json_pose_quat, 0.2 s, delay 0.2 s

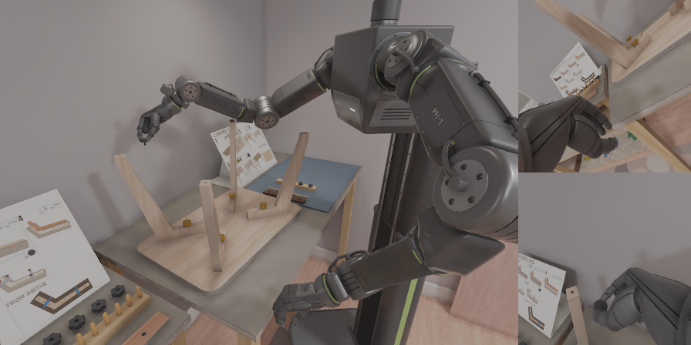R 691 -120 373, 26 53 -81, 88 -48 -4, 7, tips 13 27 104, 13 55 105, 6 38 53, -8 36 47, -18 35 43. L 301 282 61, 19 -5 -98, -93 29 -20, 13, tips 13 -27 104, 17 -52 106, 3 -52 105, -11 -52 102, -23 -54 92. Base. Camera 394 726 605, -6 -92 -39, -100 7 -1
{"right": {"position": [0.691, -0.120, 0.373], "rotation": [0.173, -0.820, -0.481, -0.258], "gripper": 0.007, "thumb": [0.013, 0.027, 0.104], "index": [0.013, 0.055, 0.105], "middle": [0.006, 0.038, 0.053], "ring": [-0.008, 0.036, 0.047], "little": [-0.018, 0.035, 0.043]}, "left": {"position": [0.301, 0.282, 0.061], "rotation": [0.064, -0.589, 0.802, -0.077], "gripper": 0.013, "thumb": [0.013, -0.027, 0.104], "index": [0.017, -0.052, 0.106], "middle": [0.003, -0.052, 0.105], "ring": [-0.011, -0.052, 0.102], "little": [-0.023, -0.054, 0.092]}, "base": [0.000, 0.000, 0.000]}

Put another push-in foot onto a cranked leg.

{"right": {"position": [0.749, -0.065, 0.377], "rotation": [0.145, -0.828, -0.482, -0.248], "gripper": 0.000, "thumb": [0.014, 0.038, 0.101], "index": [0.014, 0.044, 0.102], "ring": [-0.009, 0.035, 0.047]}, "left": {"position": [0.301, 0.283, 0.061], "middle": [0.003, -0.052, 0.106]}}
